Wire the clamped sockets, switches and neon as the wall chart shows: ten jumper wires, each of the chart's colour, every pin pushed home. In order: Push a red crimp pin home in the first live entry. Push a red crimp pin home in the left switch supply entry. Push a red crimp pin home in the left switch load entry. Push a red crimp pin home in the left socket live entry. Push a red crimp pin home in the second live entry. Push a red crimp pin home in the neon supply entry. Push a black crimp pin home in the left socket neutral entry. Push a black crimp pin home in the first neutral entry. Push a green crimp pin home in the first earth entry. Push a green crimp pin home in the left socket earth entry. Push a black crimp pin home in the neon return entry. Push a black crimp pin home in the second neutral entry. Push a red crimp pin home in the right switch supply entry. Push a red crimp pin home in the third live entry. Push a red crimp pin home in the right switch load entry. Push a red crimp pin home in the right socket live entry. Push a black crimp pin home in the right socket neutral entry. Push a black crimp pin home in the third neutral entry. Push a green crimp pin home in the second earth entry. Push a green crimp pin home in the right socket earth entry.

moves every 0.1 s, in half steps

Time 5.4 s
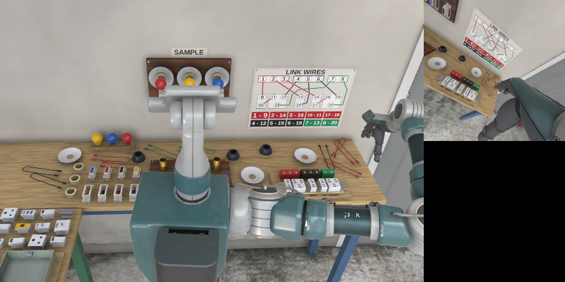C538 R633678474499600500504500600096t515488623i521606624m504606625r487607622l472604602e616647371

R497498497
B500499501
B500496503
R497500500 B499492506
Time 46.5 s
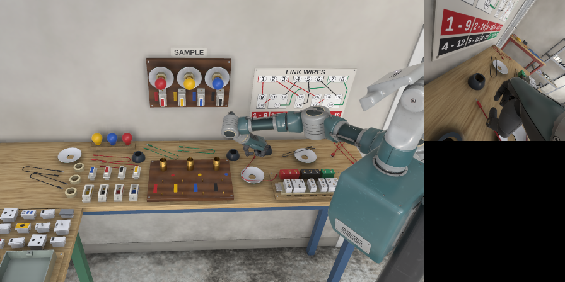C538 R558755548510599508599489512007t517531606i518563608m506544574r490540566l478539559e601684512

R499538524517498503500
R499534518514498503500
R500528511510500501500
R500520503
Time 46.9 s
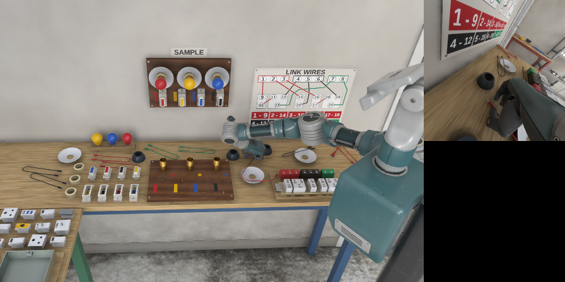C538 R558763553508598518599489512007t517531606i518563608m506544574r490540566l478539559e598688509

R501512499
R500506497
hold
hold
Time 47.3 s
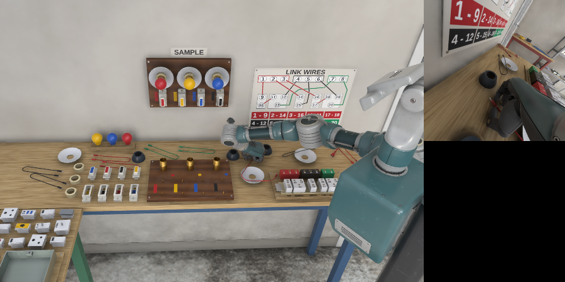C538 R558765554508598518599489512007t517531606i518563608m506544574r490540566l478539559e597690507

R501498496
hold
R501500496t501499501
R501502496
hold
Rt500499501
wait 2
R503500497t500504501i501495500
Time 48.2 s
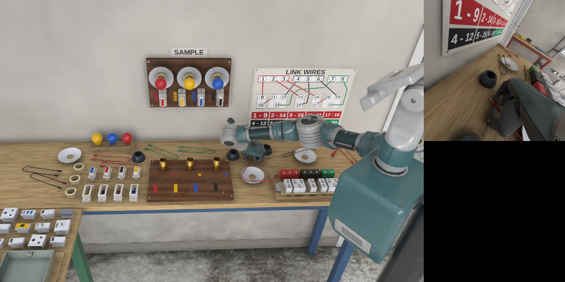C538 R558765554508598518599490512007t518532606i518563608m506544574r490540566l478539559e597690507

R503498497i500495500
Ri500495500
Rt499502500i500495500
Rt500502500i501495500
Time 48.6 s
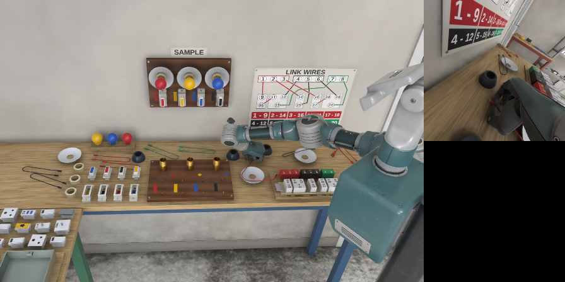C538 R558765554508598518599489512000t518536607i518557608m506543574r490540566l478539559e598690508

Ri501495500
Rt500498499i500499499
Rt500502498i500497497m500500499r500500499
Rt501504497i501495497m500500498r500501498l501501499
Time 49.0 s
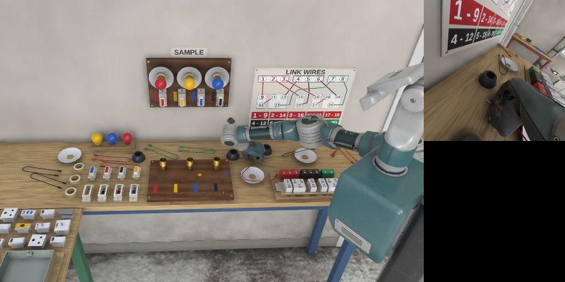C538 R558765554508598518599489512000t518536606i519554607m506543574r490540566l478539559e598690508

Rt501504498l501501498
R501494496m500500498r500500498
R501488496t500505498i500495497m500500498
R503478497t500506498l500500499
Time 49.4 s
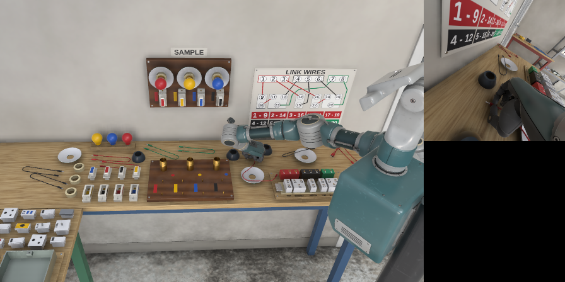C538 R558764554508598518599489512000t518536606i519553607m506544571r490540563l479540557e598689508

R500472497i501494497r500501499
R500470497t501507497i502493497m500500499r500501498l500500499
R501472496t501508496i502492496m500500498r500501498l500500498
R501482496t501509496i501491495m500500497r500500497
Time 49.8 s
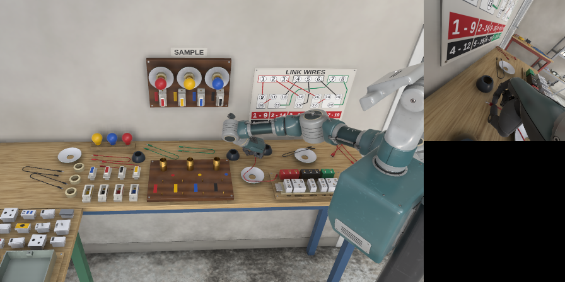C538 R558759553508598518599489512000t518537606i522552608m507544570r490541562l479540556e600686511

Rt501510495i499491494m500500497r500501497l500501498
R500498497t502511495i498491494m500500497l500501498
hold
Rt503512494i500490493m500501498r500500498l500501499
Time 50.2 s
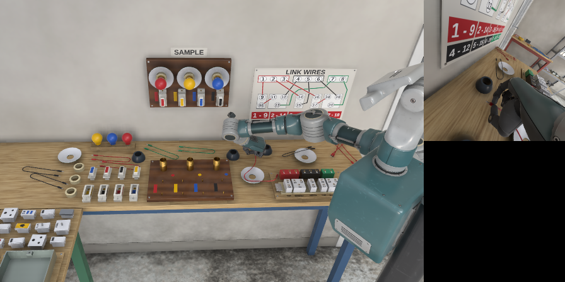C538 R558758554508598518599489512000t517537606i521552608m507544566r490542559l478541554e601686511

Rt503512493i501489492m500501498l500501499
hold
Rt503514492i502488491m500500499r499501499l500500499
hold
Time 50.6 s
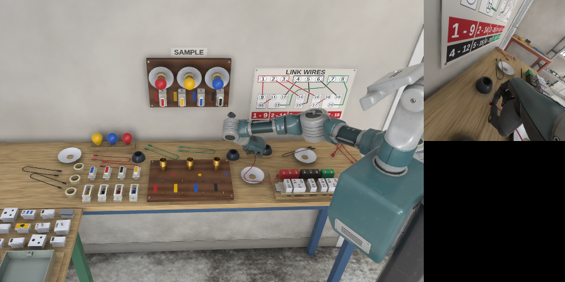C538 R558758554508598518599489512000t517537606i520552608m507545564r490542557l478542552e601686511

R501494496
R501476496
R500452497501498501500i502487491m500501499r500500499l501500499e509468517
R497426497507488507500
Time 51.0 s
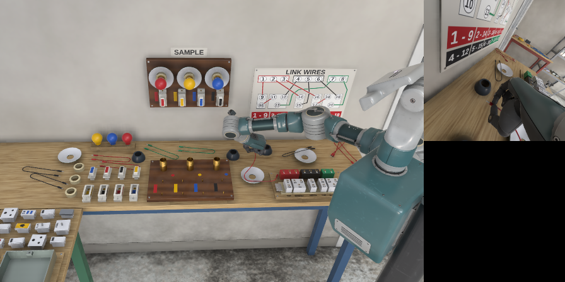C538 R558755554508598518599489512000t517537606i520552608m507545564r490543557l478541552e602683513

R499412496514478511500t503515491i502486490
R499418496523464520500t504518489i504484488
R496436496528454528500i504484487
R493444490531446531500t504519488i504483487m500499501
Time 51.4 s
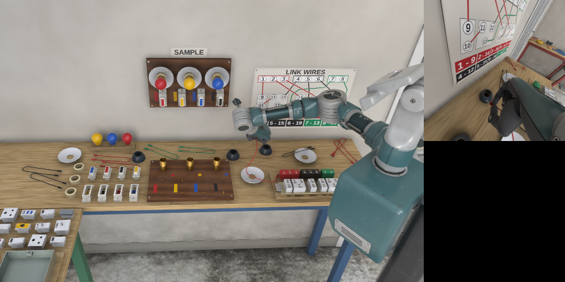C538 R557737554488594533594500535000t517537606i519552608m507545563r490543556l478541551e618672523

R490446485533440529500i504483486r500500501l500500501e586462526
R490444479534438525500t504520487i504482486e582464519
R490444476534436522500i504482485m500500501e588486514
R490444473535434518500t504521486r500500501e596520508
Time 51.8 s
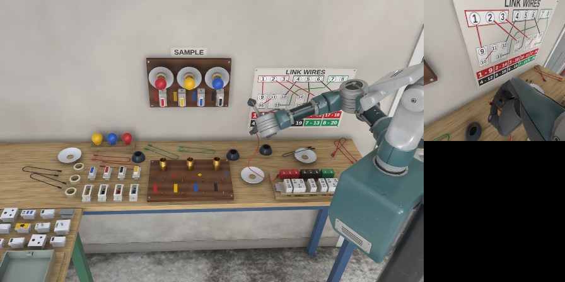C538 R553724552454579541569503573000t517537606i519552608m507545564r490542557l478541552e636665527

R491444475537434514500i504481484e603544501
R491444475538434510500e602544494
R491446475540432508500t504522485i505480483e595514489
R491450469541432504500
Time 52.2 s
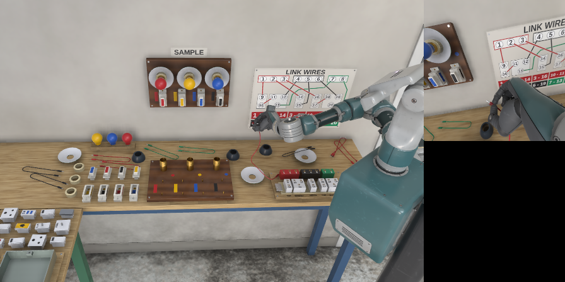C538 R551714547432566533533487594000t517537606i519552608m507545565r490542558l478541552e657672527

R491450469540432500500t504523484i505479482
R493452473538434498500
R494456477538436495500t505524483i506478481m500500499r500500499e568480480
R496460482537440494500e558478481
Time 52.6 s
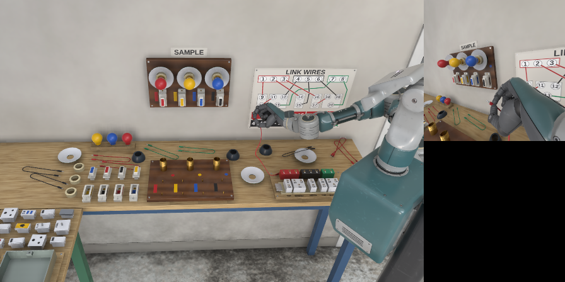C538 R549702540420559512481457588000t518537606i519552609m507545564r490542558l478541552e673668523

R496462484537444494500t505525482i506477480e547478484
R496468487535448493500
R497470489532452490500t504526481i506477478
R498474487531454491500
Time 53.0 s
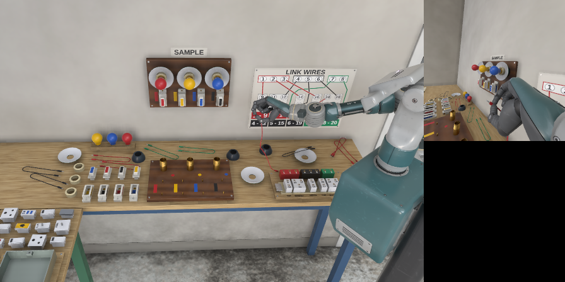C538 R549695537422562496449440561000t518538607i519552609m507545564r490542557l478541552e680664521

R498474487531456491500t505526480i507476477m500500499r500501499l500500499
R501480487528458488500
R500478486527458490500
R501480484527458490500
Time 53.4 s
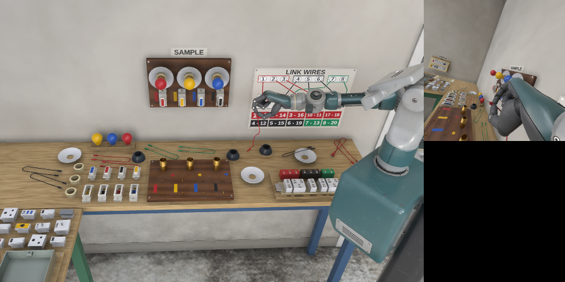C538 R549692535428569488432434533000t518538607i519552609m507545563r490543556l478541551e680664520

R501482484527460487500e486510506
R504480484528458486500
R504482484530458484500
R504480484531454483500
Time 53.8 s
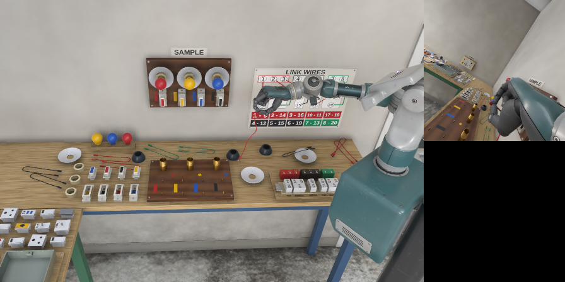C538 R550688532441579482421439492000t518538607i519552609m507545563r490543556l478541551e676665522

R506480483532452481500
R508478483532450479500
R510478482534448474500
R513476482534444471500
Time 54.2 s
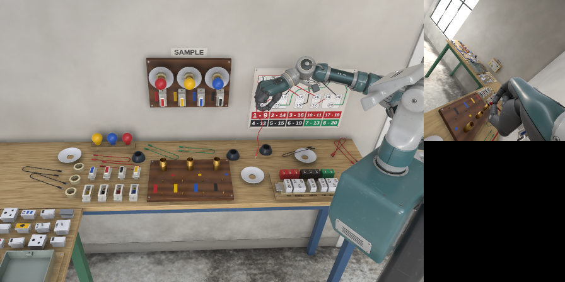C538 R553684529460590485424458451000t518538607i519552609m507545563r490543556l478541551e666659525

R513476482535444470500
R513480484532448470500
R514484486528454472500
R511488489522466477500
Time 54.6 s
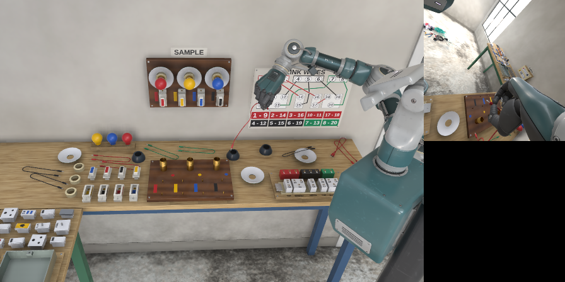C538 R557680527484599496444487418000t518538607i519552609m507545563r490543556l478541551e652650527

R508492491515478484500
R506496494508488491500
hold
R500498497501500499500
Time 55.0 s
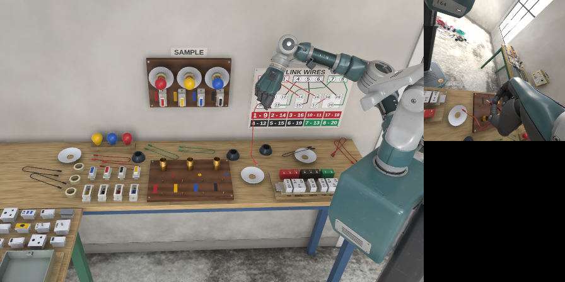C538 R558679527491600502453498412000t518538607i519552609m507545563r490543556l478541551e647647526

hold
hold
hold
hold
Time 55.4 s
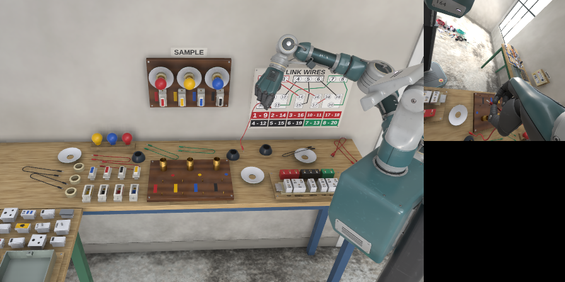C538 R558679527491600502452498412000t518538607i519552609m507545563r490543556l478541551e647647526

hold
Ri507475476
hold
hold
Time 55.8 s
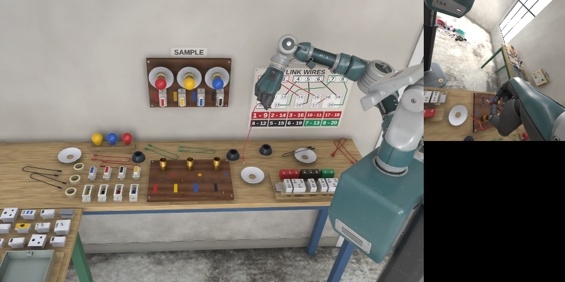C538 R558679527491600502452498412000t518538607i519552609m507545563r490543556l478541551e647647526

hold
hold
hold
hold
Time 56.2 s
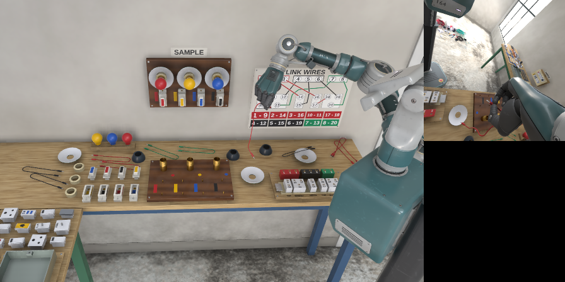C538 R558679527491600502452498412000t518538607i519552609m507545563r490543556l478541551e647647526

hold
hold
hold
hold
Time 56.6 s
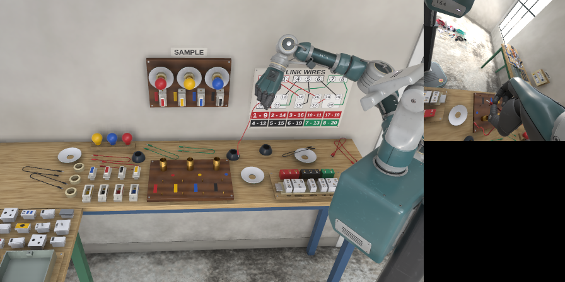C538 R558679527491600502452498412000t518538607i519552609m507545563r490543556l478541551e647647526

hold
hold
hold
hold
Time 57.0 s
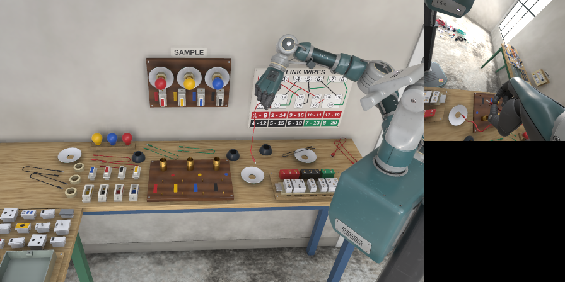C538 R558679527491600502452498412000t518538607i519552609m507545563r490543556l478541551e647647526

hold
hold
hold
hold
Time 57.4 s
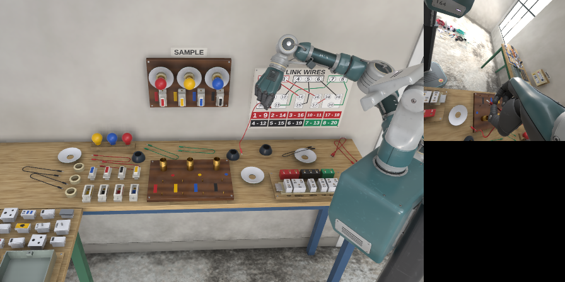C538 R558679527491600502452498412000t518538607i519552609m507545563r490543556l478541551e647647526

hold
hold
hold
hold
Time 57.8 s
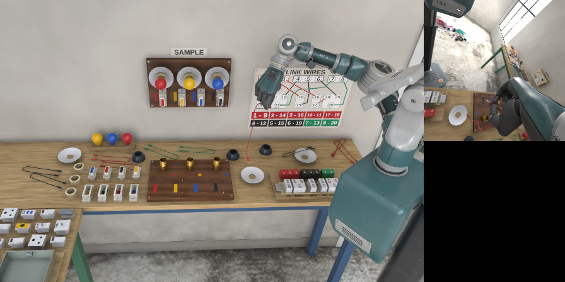C538 R558679527491600502452498412000t518538607i519552609m507545563r490543556l478541551e647647526

hold
hold
hold
hold
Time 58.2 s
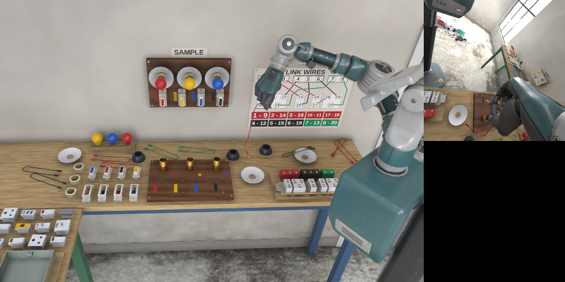C538 R558679527491600502452498412000t518538607i519552609m507545563r490543556l478541551e647647526

hold
hold
hold
hold
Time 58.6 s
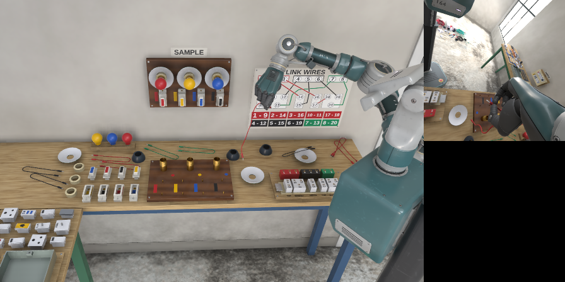C538 R558679527491600502452498412000t518538607i519552609m507545563r490543556l478541551e647647526

hold
hold
hold
hold
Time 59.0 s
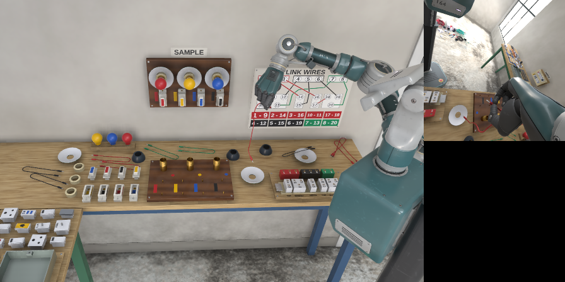C538 R558679527491600502452498412000t518538607i519552609m507545563r490543556l478541551e647647526

Rt505526481i507475475
hold
hold
hold
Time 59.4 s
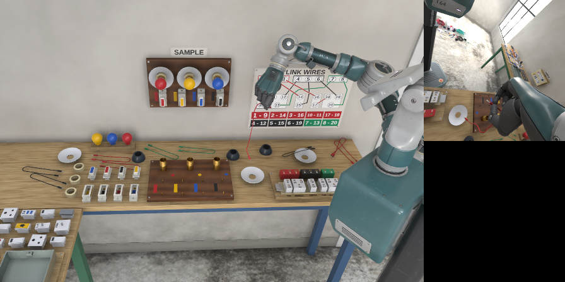C538 R558679527491600502452498412000t518538607i519552609m507545563r490543556l478541551e647647526

hold
hold
hold
hold
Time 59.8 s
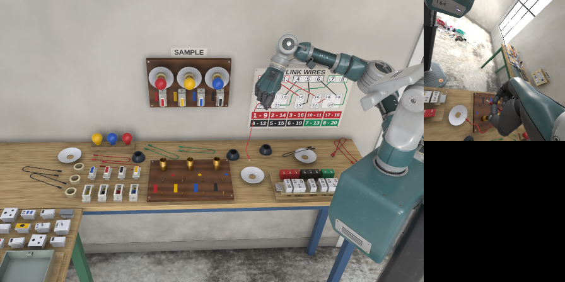C538 R558679527491600502452498412000t518538607i519552609m507545563r490543556l478541551e647647526

hold
hold
hold
hold
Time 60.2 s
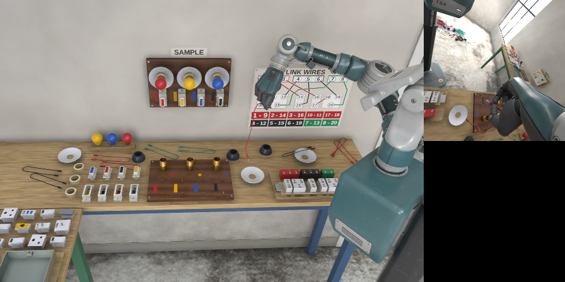C538 R558679527491600502452498412000t518538607i519552609m507545563r490543556l478541551e647647526

hold
hold
hold
hold
R513494479501490501500
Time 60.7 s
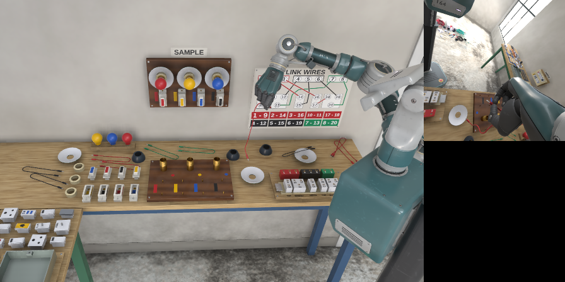C538 R558679527491600502453498412000t518538607i519552609m507545563r490543556l478541551e647647526

R525490460503478503500
R538494442503464503500
R545508432504456504500e523504500
R543542433504452507500
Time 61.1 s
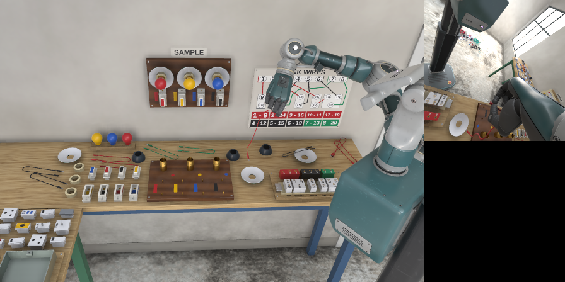C538 R566680515487599502478500402000t518538607i519552609m507545563r490543556l478541551e652647526

R538574442503454511500
R528598460502464518500
R520606477500474528500
R514612489500486537500
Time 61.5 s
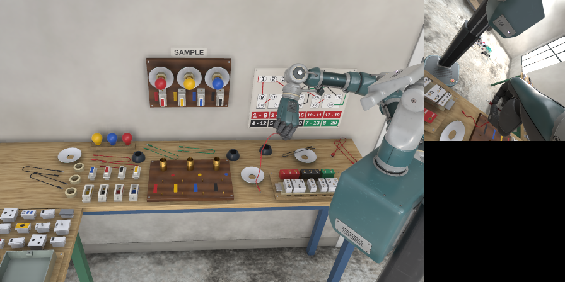C538 R571698508474597499501499400000t518538607i519552609m507545563r490543556l478541551e660658526

R511614497499492541500
R513612507499496544500
R513610515499498547500
R520606528500500548500e566550470
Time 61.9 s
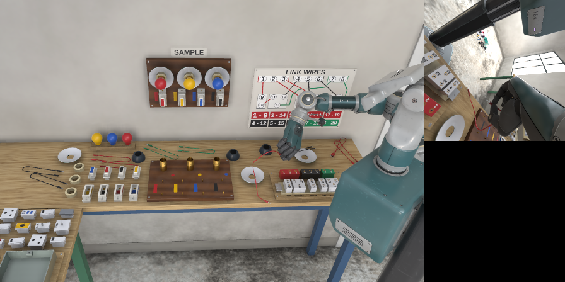C538 R573724510441581496505499400000t518538607i519552609m507545563r490543556l478541551e674671522

R527602538500500548500e554544471
R530586544500498542500
R527566544500498537500
R520542537500500528500
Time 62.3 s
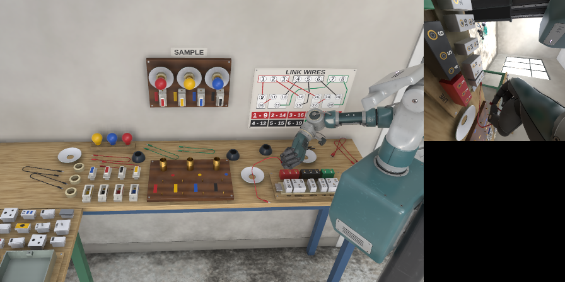C538 R578740519420560496505499400000t518538607i519552609m507545563r490543556l478541551e683680517

R514528523500500517500
R507512510501498507500t504525482i507475474
hold
R500498497501500501500
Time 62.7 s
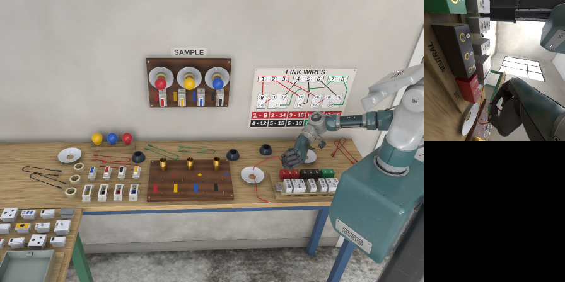C538 R579742522417556495506500400000t518538607i519552609m507545563r490543556l478541551e683682516

hold
R500498497
hold
hold
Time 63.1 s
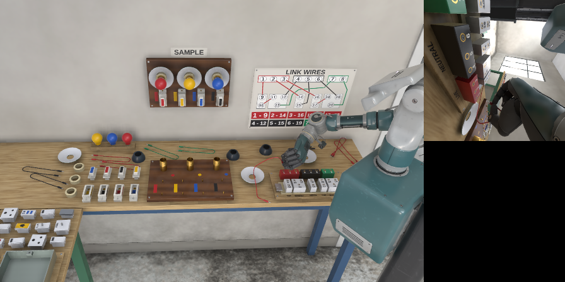C538 R580742522417556496505500400000t518538607i519552609m507545563r490543556l478541551e684682516

hold
hold
hold
hold
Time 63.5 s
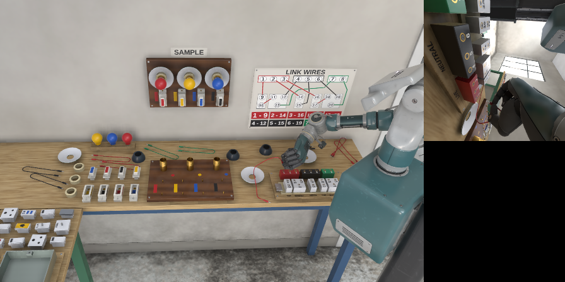C538 R579742522417556496505500400000t518538607i519552609m507545563r490543556l478541551e684682516

hold
hold
R490492504
R480486511
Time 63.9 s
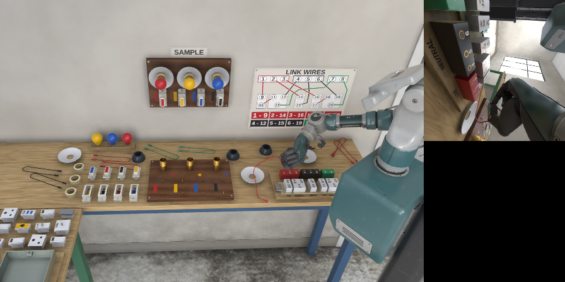C538 R578741523417556496506500400000t518538607i519552609m507545563r490543556l478541551e683682516

R470478519
R465474524
R458468531
R456466533
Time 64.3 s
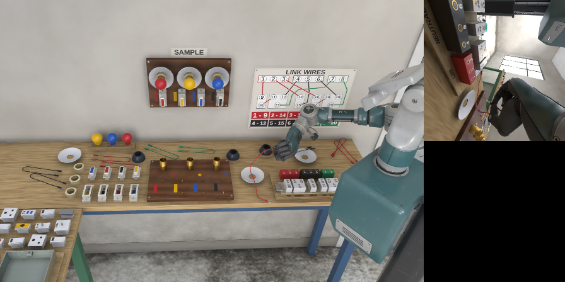C538 R570736529417556495506500400000t518538607i519552609m507545563r490543556l478541551e677683519

R461468529
R470478519
R496496499
R521514481
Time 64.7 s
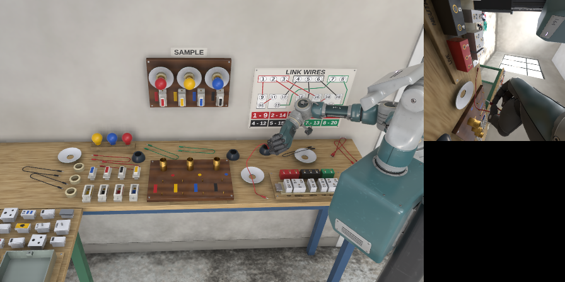C538 R567733532417556495506500400000t518538607i519552609m507545563r490543556l478541551e671683521

R541526467
R548532460
R545532460
R537528466
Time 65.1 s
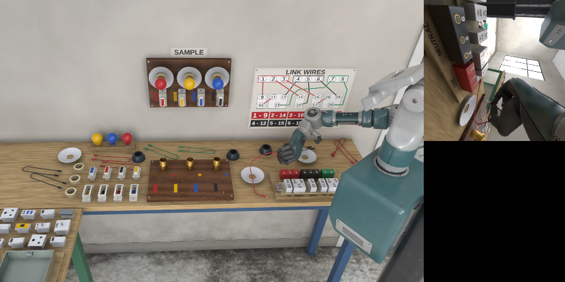C538 R576740525417556496505500400000t518538607i519552609m507545563r490543556l478541551e680683518

R525520474
R518514481
R510506490
hold
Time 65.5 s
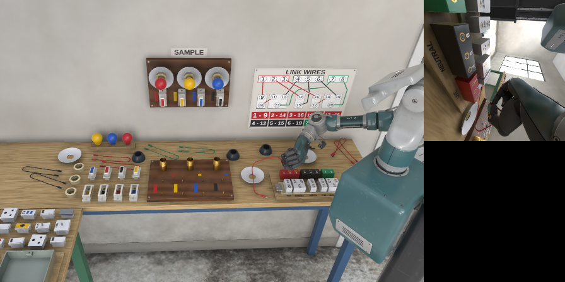C538 R579742522417556496505500400000t518538607i519552609m507545563r490543556l478541551e684683516

hold
hold
hold
hold
hold
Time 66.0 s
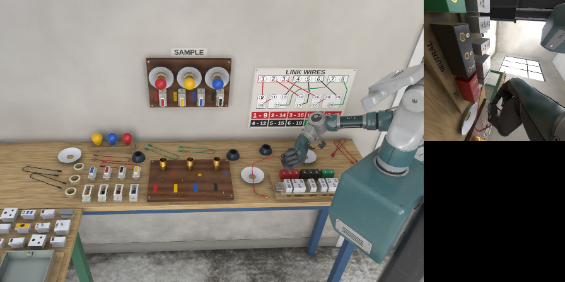C538 R579742522417556496505500400000t518538607i519552609m507545563r490543556l478541551e684683516

R501502499500500508500
R503504497500500517500t504525483i507475473
R507506499500500525500
R508506497500500531500
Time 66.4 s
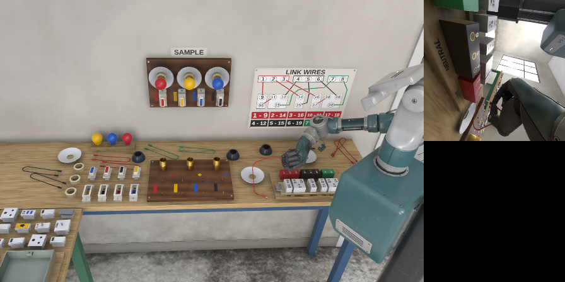C538 R580743522411546495505501400000t518538607i519552609m507545563r490543556l478541551e685685515

R508510497500500534500
R507512499500500534500
R504512499500500528500
R504512499502500521500
